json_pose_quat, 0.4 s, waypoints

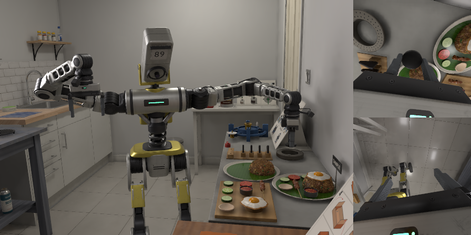R 301 -289 325, 0 0 -100, 0 -100 0, 110. L 264 607 126, 0 1 -100, 93 -36 0, 50. Base. Camera 1557 -60 534, -98 10 -19, 11 99 -4
{"right": {"position": [0.301, -0.289, 0.325], "rotation": [0.000, 1.000, 0.000, 0.000], "gripper": 0.110}, "left": {"position": [0.264, 0.607, 0.126], "rotation": [0.003, -0.826, -0.564, -0.004], "gripper": 0.050}, "base": [0.000, 0.000, 0.000]}

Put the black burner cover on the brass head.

{"left": {"position": [0.264, 0.606, 0.127], "gripper": 0.040}, "base": [-0.095, -0.006, 0.124]}
